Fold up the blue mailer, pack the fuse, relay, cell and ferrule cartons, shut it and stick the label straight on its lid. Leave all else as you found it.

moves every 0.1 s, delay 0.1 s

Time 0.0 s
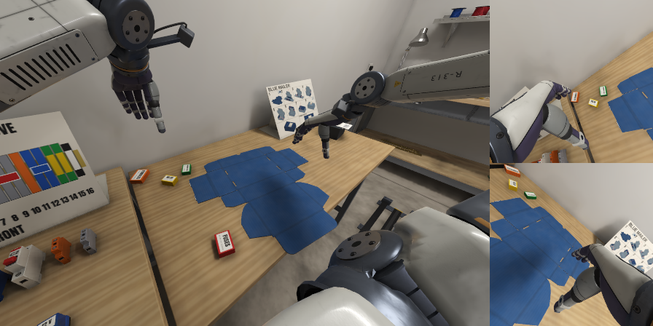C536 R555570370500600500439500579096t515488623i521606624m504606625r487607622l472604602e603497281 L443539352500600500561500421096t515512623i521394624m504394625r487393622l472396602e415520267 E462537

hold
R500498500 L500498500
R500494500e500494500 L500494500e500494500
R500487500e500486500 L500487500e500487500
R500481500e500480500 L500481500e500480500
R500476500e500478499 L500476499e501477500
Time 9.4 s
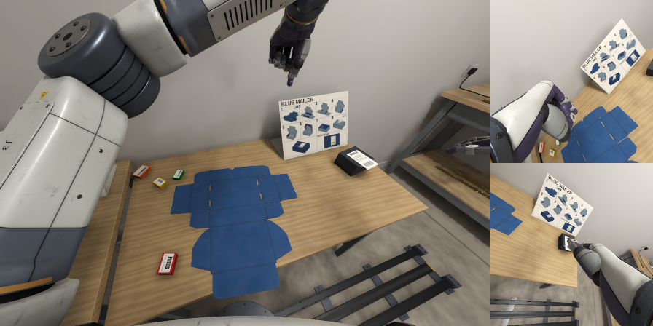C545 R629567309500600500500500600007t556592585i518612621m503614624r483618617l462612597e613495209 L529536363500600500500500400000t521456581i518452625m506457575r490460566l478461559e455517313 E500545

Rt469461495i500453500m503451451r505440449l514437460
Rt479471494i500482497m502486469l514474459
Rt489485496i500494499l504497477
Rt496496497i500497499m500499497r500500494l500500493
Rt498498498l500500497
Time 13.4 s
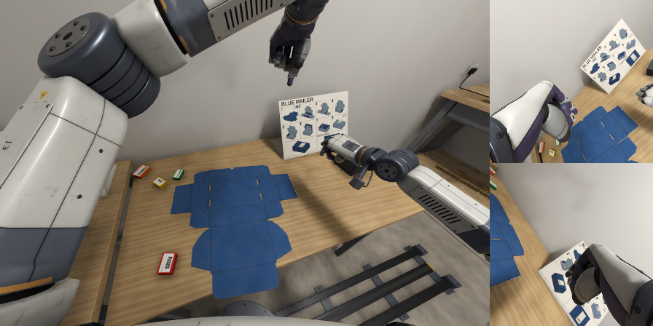C545 R573605368491583555438452562000t521544580i517548625m506544574r490540566l478539560e634585255 L529536363500600500500500400000t521456581i518452625m506457575r490460566l478461559e455517313 E500545

R469528486486489499500e473539513
R469524483487487499500e472536511
R470520482488486500500e473532510
R472517481490485501500e474528509
R474514481492485502500e474525507
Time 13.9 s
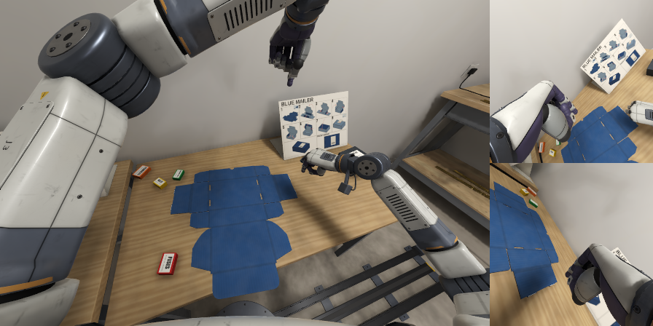C545 R557619359482593532424466556000t521544580i517548625m506544574r490540566l478539560e620604262 L529536363500600500500500400000t521456581i518452625m506457575r490460566l478461559e455517313 E500545

R476511482493486502500e476522506
R479508482494487502500e478518505
R482506484495488502500e480515504
R484504486496490502500e482513503
R487503488497492502500e485510503
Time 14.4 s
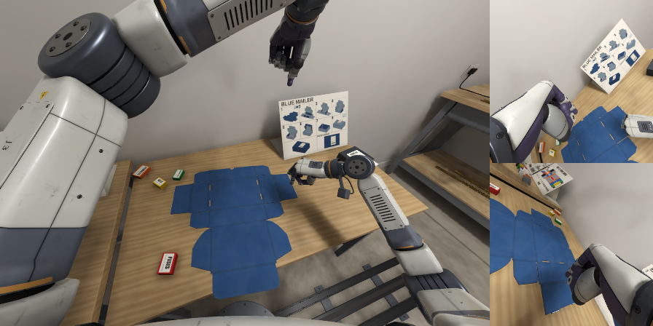C545 R546624349473595516414468540000t521544580i517548625m506544574r490540566l478539560e608615264 L529536363500600500500500400000t521456581i518452625m506457575r490460566l478461559e455517313 E500545

R490502491498493501500e489508502
R494501494499495501500e492505502
R496500496499497501500e495503501
hold
hold
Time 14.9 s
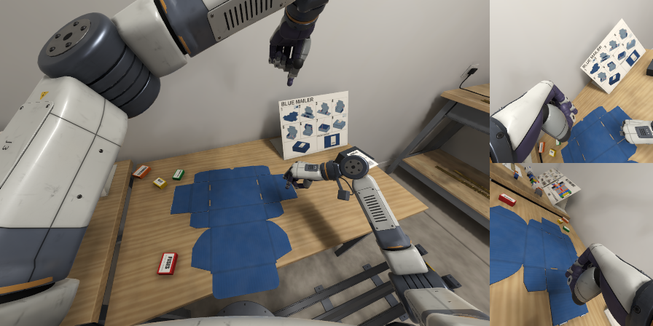C545 R542624345469595511411468533000t521544580i517548625m506544574r490540566l478539560e602619265 L529536363500600500500500400000t521456581i518452625m506457575r490460566l478461559e455517313 E500545

hold
R500504500 L483518502502504499500
R500507500 L465536504503509499500
R498508501 L453546506504511498500
R498507501 L452546506504511498500
R500507500 L456545504504511498500e438534498
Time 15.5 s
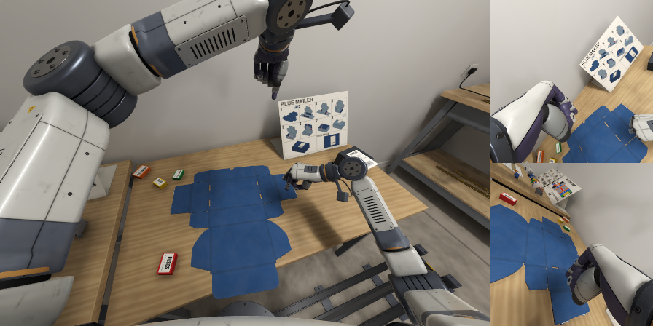C545 R542626345469595511411468533000t521544580i517548625m506544574r490540566l478539560e602620264 L518548364502600504491504401000t521456581i518452625m506457575r490460566l478461559e437526317 E500545

R501508499501499500500 L458545503504511498500e440533492
R501507500 L458545504504511498500
R500507500 L456545505504511498500
R499507501 L455545506504511498500
R499508500 L456545505504510498500
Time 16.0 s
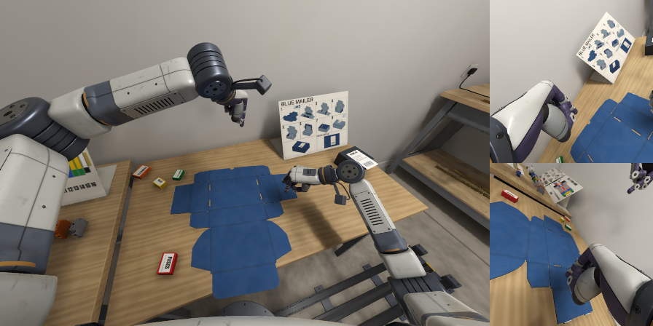C545 R542630345469595511411467532000t521544580i517548625m506544574r490540566l478539560e602621263 L495571367507599511471513405000t521456581i518452625m506457575r490460566l478461559e407544313 E500545

R500508500 L457545504504510498500e456527470
R501508499 L457545504504511498500
R500507500 L456544505504511498500
R500507500 L456544505504511498500
R500509500 L456545505504510498500
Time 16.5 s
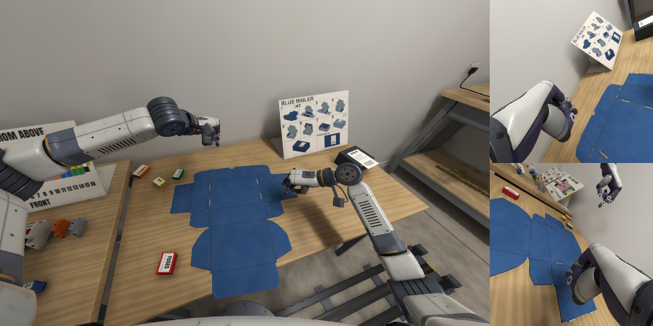C545 R542633345469595511411467532000t521544580i517548625m506544574r490540566l478539560e601621262 L472594370513598516454521414000t521456581i518452625m506457575r490460566l478461559e384558297 E500545

R500509500 L456545505504510498500
R500508500 L456545505504511498500e483509474
R500508500 L456544505505511498500e488506480
R500508500 L459543505505510499500e492513483
R500508500 L461543505504509499500e497529485
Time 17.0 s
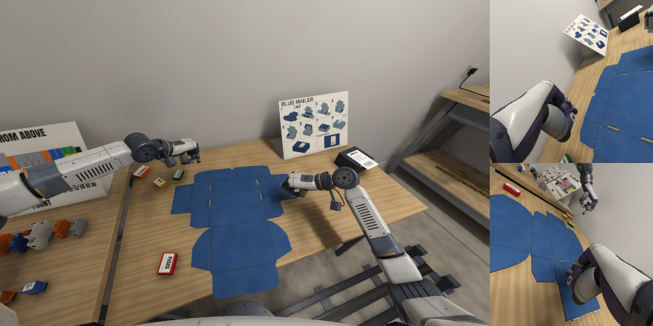C545 R542638345469595511411467531000t521544580i517548625m506544574r490540566l478539560e600622261 L450618372520596520440528426000t521456581i518452625m506457575r490460566l478461559e374566282 E500545

R500507500 L470545504503508499500e503539487
R500507500 L481549502502505499500
R500505500 L491539501502503500500
L497519500
hold
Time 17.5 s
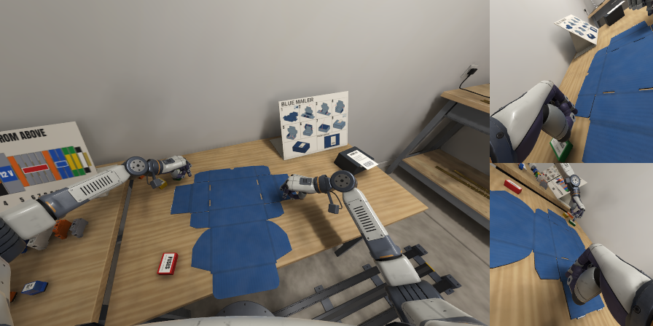C545 R542642345470595511411468532000t521544580i517548625m506544574r490540566l478539560e600623260 L437639374524595522433532433000t521456581i518452625m506457575r490460566l478461559e375581277 E500545

hold
hold
R501514500 L501514500
R501526500 L502526500
R501528499 L502528499
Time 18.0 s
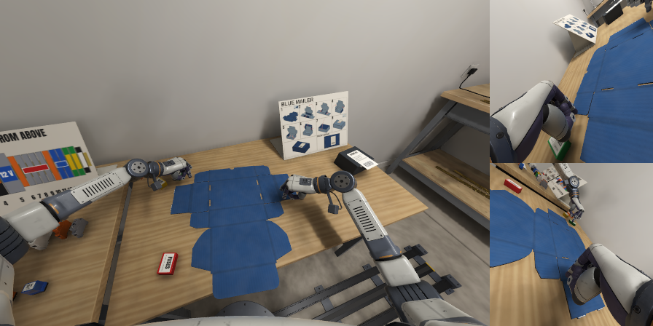C545 R542644346469595512411467531000t521544580i517548625m506544574r490540566l478539560e599623259 L437643374524594523432533434000t521456581i518452625m506457575r490460566l478461559e376583277 E500545

R501520500 L500520500500501500500
R501511500 L500511500
hold
hold
R497506502i500498499 L502507499
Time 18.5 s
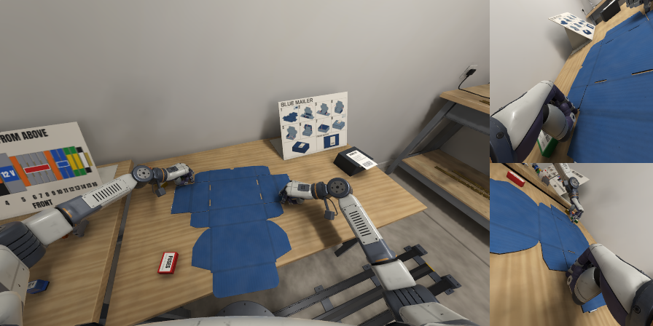C544 R542651346469594512411466531000t521544580i517549625m506544574r490540566l478539560e598625259 L437651375524594523432534435000t521456581i517452625m506457575r490460566l478461559e379589279 E500545

R496505505499501499500 L504506495499501501500i499500500
R499505512499504499500 L503505485499504501500
R504506520499506499500i500499500 L500505476499506500500
R506506525500507499500 L498505471499507500500i500503499
R505506526500507499500 L498505470499507500500i500504499e488494483
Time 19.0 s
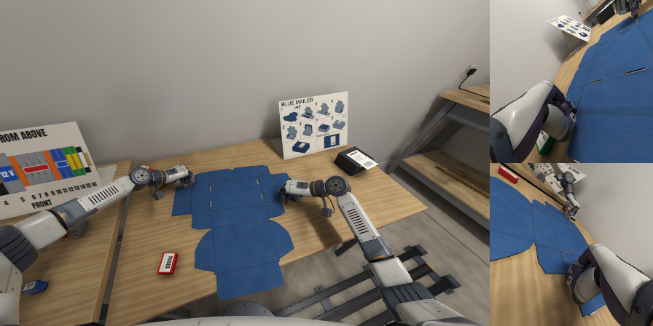C545 R542651350469594513413467535000t521544580i518544623m506543574r490540566l478539560e597625261 L437651369525594523429534438000t521456581i517449625m506457575r490460566l478461559e377588275 E500545

R503506526500507500500i499505502 L499505471499508501500i501505498e489493485
R502505526500507500500i499505502 L501505471499508501500
R501505526500507499500i499505502 L503504470498508500500
R499505527500507499500i499506502 L504504469498509500500i500501500
R497505526499506499500i499506502 L505504470499509500500i500501500
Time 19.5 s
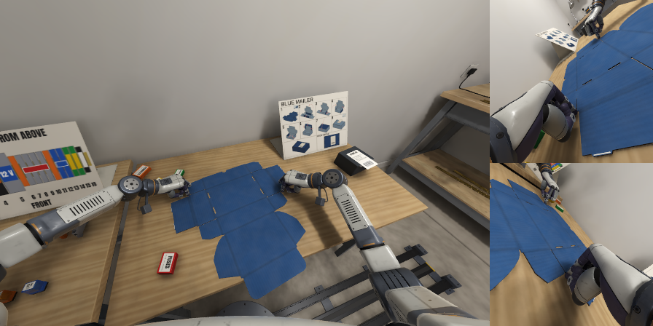C545 R543650362471594516417467545000t521544580i518545623m506543574r490540566l478539560e593624268 L437650355527594519422533447000t521456580i517454624m506457575r490460566l478461559e371585266 E500545

R496505526500506500500i499506502 L507505471499509500500
R495505525500508500500i499507502 L509505471499509500500
R494505524501510501500 L510505471499510500500
R491505524502513502500 L511505471499510501500
R490505523503515503500i499506502 L513505472499510501500
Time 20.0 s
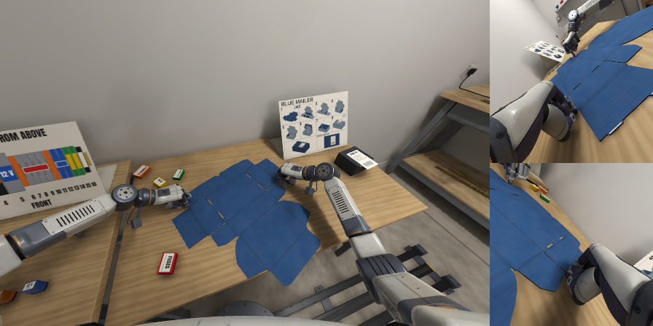C545 R541651375472594520424466556000t521544580i517547624m506543574r490540566l478539560e587623275 L441650340530594515415534460000t521456580i517453624m506457575r490460566l478461559e368583260 E500545

R488505522503515503500 L515505472498510500500i500501499
R486505521503513503500 L515505473498510500500e499498498
R484505519503511502500i499505501 L516505474499510500500e499497500
R482504518503510502500i499504501 L517505475499510500500i499497501
R480504516503508502500i499503501 L518505475499510500500i499495502
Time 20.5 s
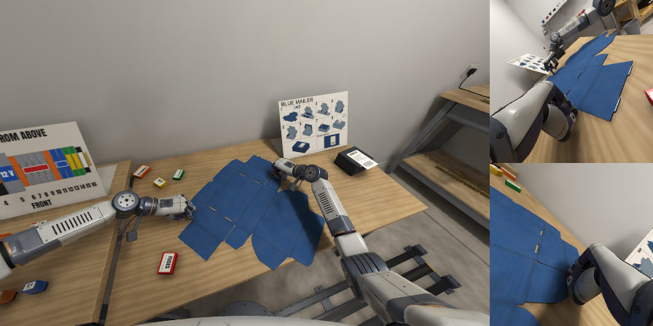C545 R535651386473591532441459569000t521544580i517550625m506543574r490540566l478539560e578626276 L447650327532594510409533474000t521456580i518455623m506457575r490460566l478461559e367582258 E500545

R478504515502506502500e488499507 L519505475499510500500
R476503512502504502500i499502501e495496508 L520505476499510500500i499495502
R476503510502503502500i500501500e497496508 L521505476499510500500
R475503507502502501500e496497507 L521505477499510500500i499495502
R474503505501501501500i500498499e496497507 L522505477499510500500
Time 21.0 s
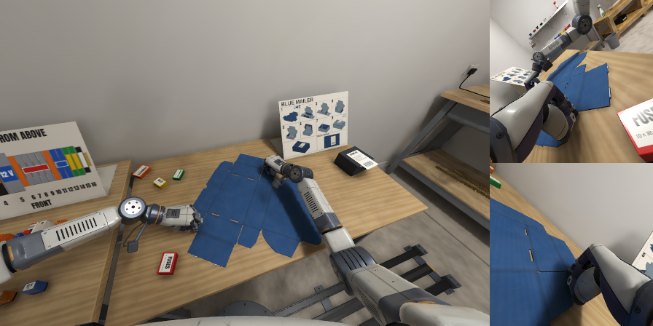C545 R525651393474588539450453573000t521544580i516553626m506543574r490540566l478539560e573625280 L456650315533594504406533489000t521456580i518458622m506457575r490460566l478461559e367582258 E500545

R473503503501500501500e496496507 L522505478500509500500i498492503
R473503501501500501500e495496507 L522505477500507500500i498489504
R473503499501499501500i500499500 L523505478500506500500i497487505
R473503498i500499500 L523505479499505500500i497486505
R473503498500498501500i500498499 L523505479499505500500i497485506
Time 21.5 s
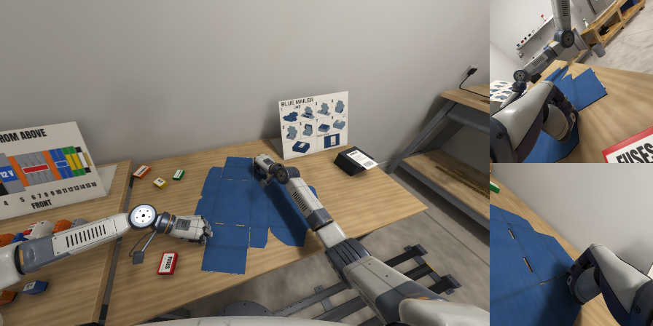C545 R513651395473587542451450572000t521544580i517551625m506543574r490540566l478539560e570623283 L467650304533594500406533503000t521456580i519461620m506457575r490460566l478461559e369585260 E500545

R474502497500497501500i501495499 L523505480500504500500
R474502496500496500500i501493498 L523505480500504500500i497486505
R474502495499496500500i501491497 L524505481500505500500i498489504
R474503495499496500500 L525505482500505500500i498490503
R475503494499496500500i501494498 L525505483500505500500i498490503
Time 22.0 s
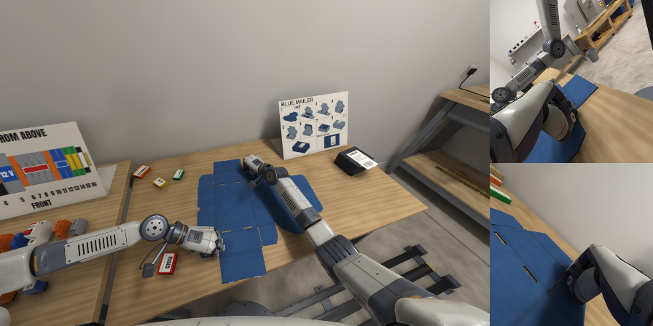C545 R501651394471586541449449569000t521544580i516552626m506543574r490540566l478539560e564623285 L477650295533595497406533509000t521456580i518455623m506457575r490460566l478461559e372589263 E500545

R475503493499496500500i501494498 L525505484500504500500i498491503
R477503493499496500500i501494498 L524505486500503500500i499496502
R485503496i501494498 L516505491499502500500i498492503
L507504496i499498501
R499499502i500497499 L501501496i499497501
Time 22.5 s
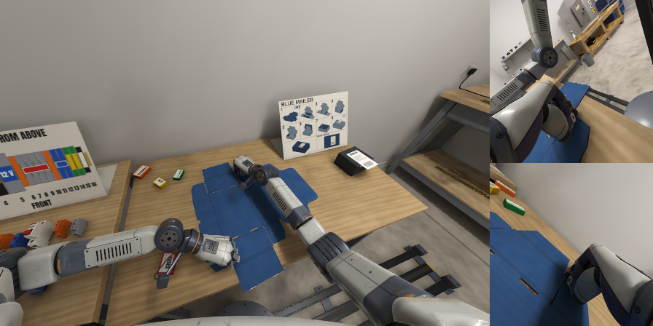C545 R489651391468586539444450566000t521544580i517546624m506543574r490540566l478539560e559623286 L489650287533594495407533516000t521456580i518454623m506457575r490460566l478461559e377595268 E500545

R501492504 L499494495
R501474504i500499500 L499475496
R501459502i500501500e509494508 L500460499i500501500
R501468500i500502501e510494507 L500469499i500501500e495486506
R501487499e506497504 L500488499
